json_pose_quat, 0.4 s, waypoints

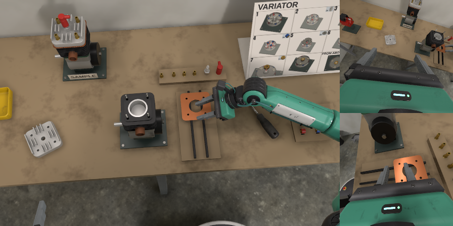R 599 -228 68, 38 66 -64, 87 -50 0, 43. L 545 351 363, 72 -29 -63, -38 -93 -1, 110. Base. Camera 305 87 1113, 31 -20 -93, -55 -83 -1
{"right": {"position": [0.599, -0.228, 0.068], "rotation": [0.211, -0.785, -0.453, -0.366], "gripper": 0.043}, "left": {"position": [0.545, 0.351, 0.363], "rotation": [0.079, 0.886, -0.174, 0.423], "gripper": 0.110}, "base": [0.000, 0.000, 0.000]}

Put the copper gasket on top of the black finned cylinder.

{"right": {"position": [0.603, -0.225, 0.020]}}
